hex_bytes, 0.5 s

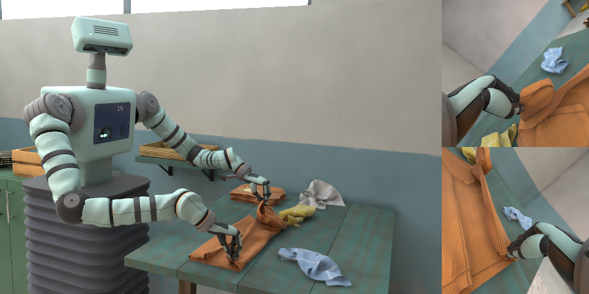R 44 488 1093, 20 98 2, 97 -21 10, 0, tips 11 35 105, 18 39 105, 3 42 107. L 163 415 1366, 30 94 -17, -83 34 44, 0, tips 13 -33 103, 18 -43 106, 4 -30 101. Base. Camera 1324, 0 16 99, 100 -3 0

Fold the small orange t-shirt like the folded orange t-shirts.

8007FB81C72C7FD7FFFFF80080080080080080080080080080B9EE8D391A84E8A8FFF800800800800800800800800800800800800
